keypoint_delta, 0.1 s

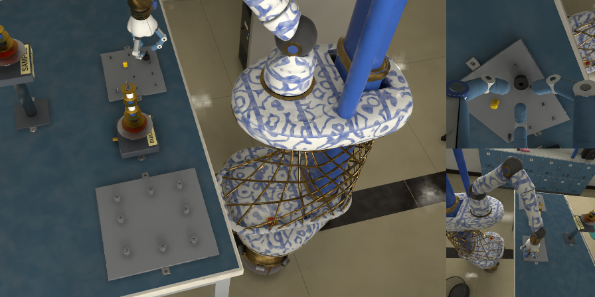R -214 1185 1217, 0 100 0, 67 0 -74, 34, tips 0 -25 133, 22 13 133, -22 12 133. Base. Camera 2028, 3 82 58, 100 -3 0

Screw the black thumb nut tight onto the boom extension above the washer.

R500515499503501497496501503t500500500i500500500m501500501 B500500500
